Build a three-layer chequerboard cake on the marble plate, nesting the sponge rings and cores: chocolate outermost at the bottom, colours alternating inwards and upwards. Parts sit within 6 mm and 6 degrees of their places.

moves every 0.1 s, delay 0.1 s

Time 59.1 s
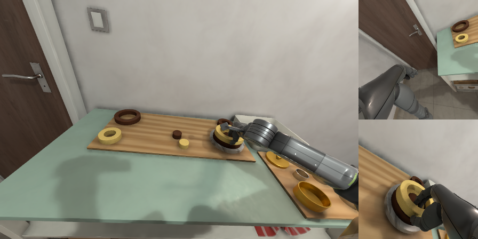C531 R575589364507595529522470593024t515525625i523564626m506564626r490543556l478542551e629562278 L391515236500600500552500415096t515512623i521394624m504394625r487393622l472396602e405508149 E468521

R501474508499500500500t500484500i500518500m500518500r500498507l501498506
R505470522498500500500t500482500i500518500m500518500l500499504
R509474537496500501500t500482500i500518500m500518500r500500503l500500503
R512482547493500502500t501485500i500517499m500518499r500500502l500500502
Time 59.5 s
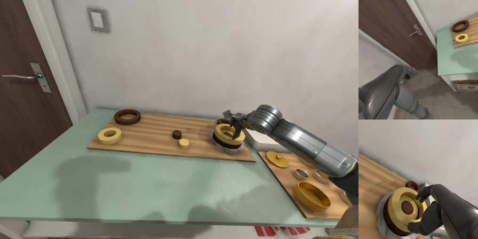C531 R577578370506596527522472594065t515506625i524586626m506586626r490541563l478540557e627560282 L391515236500600500552500415096t515512623i521394624m504394625r487393622l472396602e405508149 E468521

R513489552492500502500t500485498i500514499m500517499r500500502
R513494554491501502500
R514498554491501502500t500495499i500503500r500500502l501500501e472482536
R514501554491501502500i500502500r500499501e468480536
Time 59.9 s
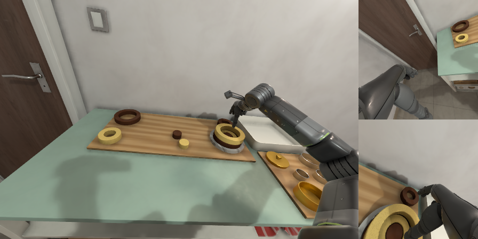C531 R582574392503599513523486596096t515489623i524603625m506605625r490541565l478539558e619554296 L391515236500600500552500415096t515512623i521394624m504394625r487393622l472396602e405508149 E468521

R513504550493500501500e465482534
R511508543495500501500l500500501e465487531
R511512539496501501500i500501500
R508521529497501500500
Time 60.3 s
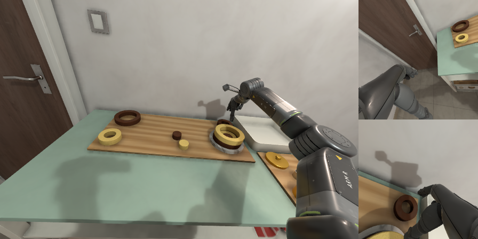C531 R587577410500600503523497597096t515489623i524605625m506606625r490540566l479539559e603548311 L391516237500600500552500415096t515512623i521394624m504394625r487393622l472396602e405508149 E468521

R505532519
R504533509
R502527502
R501515499
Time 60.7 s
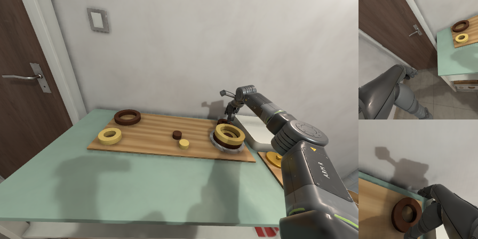C531 R589589419500600499524501597096t515489623i524604625m506606625r490540566l479539560e594549318 L391516237500600500552500415096t515512623i521394624m504394625r487393622l472396602e405508148 E468521

hold
hold
hold
hold
hold
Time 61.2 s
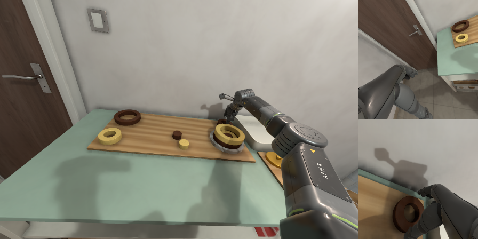C531 R590593419500600500524500597096t515489623i524604625m506606625r490540566l479539560e595550318 L391516237500600500552500415096t515512623i521394624m504394625r487393622l472396602e405508148 E468521

R499498498
hold
hold
R501504500
R502511500
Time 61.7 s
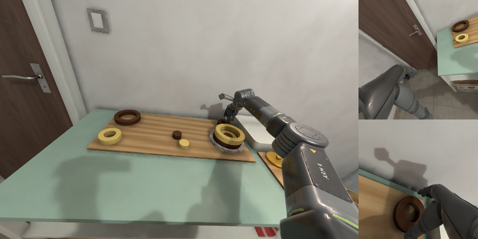C531 R589593419500600500524500597096t515489623i524604625m506606625r490540566l479539560e595551317 L391516237500600500552500415096t515512623i521394624m504394625r487393622l472396602e405508149 E468521

R501514500
R500512499
R500507499
hold
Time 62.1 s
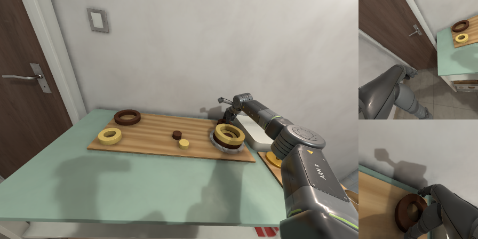C531 R590599419500600500524500597096t515488623i524604625m506606625r490540566l479539560e595552317 L391516237500600500552500415096t515512623i521394624m504394625r487393622l472396602e405508148 E468521

hold
hold
Ri500498500m500496500
Rt499500500i500492500m500491500
Rt500501500i500492500m500499500
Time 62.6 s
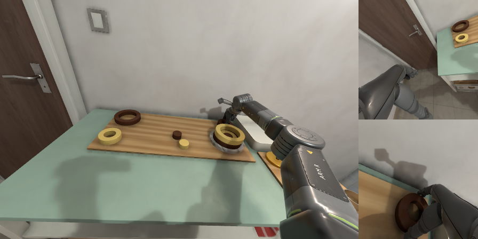C531 R590599419500600500524500597096t515488623i524603625m506605625r490540566l479539560e595553318 L391516237500600500552500415096t515512623i521394624m504394625r487393622l472396602e405508148 E468521

Rt500506502i500501500m500500501r500500499l500500499
R500497499t500510503m500501501r500500497l500500497
R500487498l501500497
R499476498t500509502i500493501m500494500r500500497
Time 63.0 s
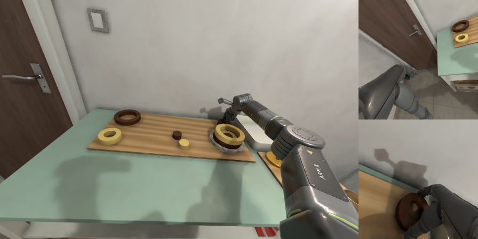C531 R590599419500600500524500597096t515492624i524603625m506602626r490540564l478540558e595553318 L391516237500600500552500415096t515512623i521394624m504394625r487393622l472396602e405508148 E468521

R498463494t500506501i500492501r500500497l501501498
R497454488i500493501l500500498
R495451478t500508502i500498500m500498500r500500497l500500498
R492455470i500500499r500501497l500500498
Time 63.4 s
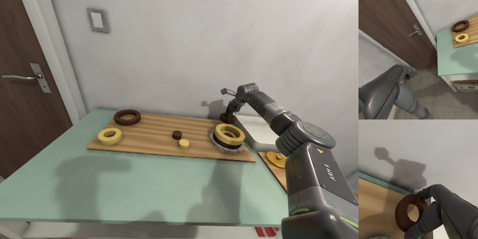C531 R589585417500600500524500597092t515491624i524597627m506597626r490540561l479540555e597548316 L391516237500600500552500415096t515512623i521394624m504394625r487393622l472396602e405508148 E468521

R489463461499500500500t501510503l500501498
R487472455
R486483450
R486494448499499501500t501507502i499499499r499501499l500501499
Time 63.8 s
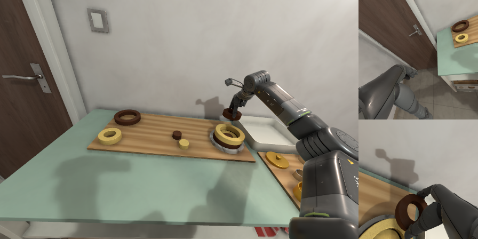C531 R585570402500600500524500597090t515493624i524598627m506597626r490541558l479541553e607547308 L391516237500600500552500415096t515512623i521394624m504394625r487393622l472396602e405508149 E468521

R487508452499499501500
R489518460
R492522474
R495521486
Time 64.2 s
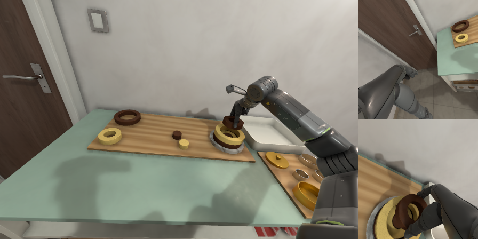C531 R579573381500600501523499597089t515494625i523597627m506597626r490541557l478542552e617553298 L391516237500600500552500415096t515512623i521394624m504394625r487393622l472396602e405508149 E468521

R498514495
hold
hold
hold
